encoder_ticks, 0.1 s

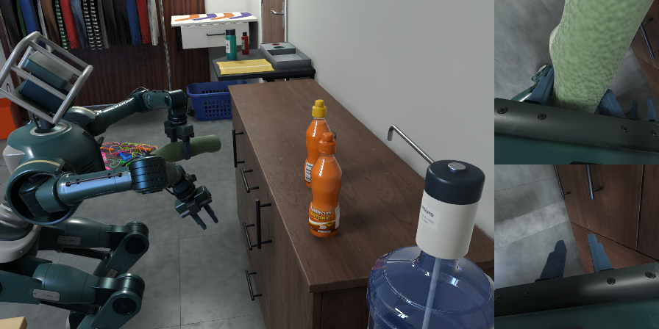R joints 107 21 -121 113 -115 63 10, 471 -64 576, 46 0 -89, 89 0 46, 34. L joints 94 51 -77 115 100 -104 -75, 398 202 712, -1 0 -100, 64 -77 -1, 56. Torso joints 52. Base. Camera 449 -1266 1374, 12 89 -44, 99 -15 -4
3267,2290,666,3331,744,2762,2167,34,3118,2626,1172,3352,3182,865,1193,56,52,0,0,2048

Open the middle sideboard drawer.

3193,2196,669,3196,726,2742,2158,34,3119,2625,1173,3352,3183,864,1191,50,53,0,0,2048
